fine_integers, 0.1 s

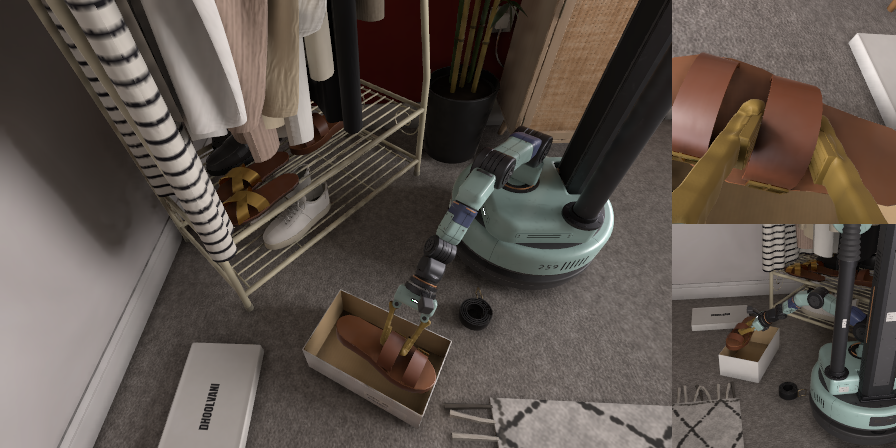R 397 445 209, 43 69 -58, 89 -43 14, 28. Camera 436 767 988, 11 -64 -76, -99 -7 -9
39748,44529,20930,-20689,-14058,-11750,2787

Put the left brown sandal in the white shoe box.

39908,44257,20426,-20794,-13974,-11421,2706
